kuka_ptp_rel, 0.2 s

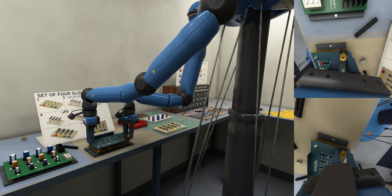R joints -24 5 96 0 -101 125, 433 -60 54, 0 0 -100, -98 19 0, 22. L joints -20 38 45 0 -83 -124, 610 23 53, 0 0 -100, 59 -81 0, 22. Torso joints 798. Base. Camera 220 865 408, 12 -98 -15, -99 -13 2

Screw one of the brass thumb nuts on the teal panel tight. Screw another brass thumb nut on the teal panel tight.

R: PTP_REL {A1 -0.01, A2 -0.01, A3 0.02, A4 0.01, A5 0.00, A6 23.73}
R: GRIP(0.2)
L: PTP_REL {A1 -0.03, A2 -0.02, A3 0.04, A4 -0.01, A5 0.08, A6 -24.20}
L: GRIP(0.2)
